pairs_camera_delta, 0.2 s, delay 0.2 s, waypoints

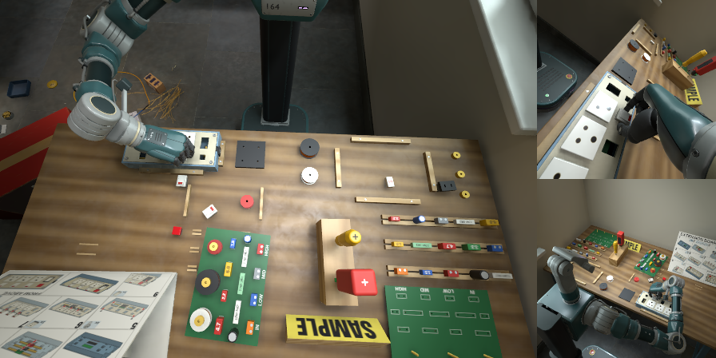R -237 -67 670, 0 32 95, 100 5 -2, 13, tips 15 28 124, 15 67 125, 7 45 62, -10 43 56, -23 42 50. Base. Camera 667, 1 -33 -95

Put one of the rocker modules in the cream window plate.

position x=+5 y=-7 z=-19 rotation rx=+0.1 ry=+0.0 rz=+0.0 grip=+1 thumb thumb_x=+0 thumb_y=-1 thumb_z=+0 index index_x=+0 index_y=+0 index_z=+0 middle middle_x=+0 middle_y=-1 middle_z=+4 ring ring_x=+0 ring_y=-1 ring_z=+3 little little_x=+1 little_y=-1 little_z=+3 | base forward=+0 left=+0 turn_left=+0.0
